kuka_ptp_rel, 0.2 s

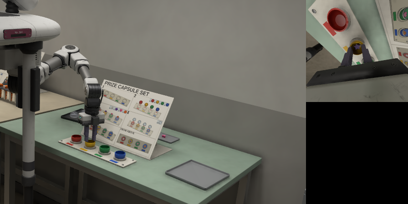R joints -10 104 97 141 87 75 -14, 397 -261 910, 0 0 -100, 90 -43 0, 27. Torso joints 665. Base. Camera -1146 -1322 1610, 87 43 -26, 46 -88 10

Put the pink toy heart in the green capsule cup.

GRIP(24.3)
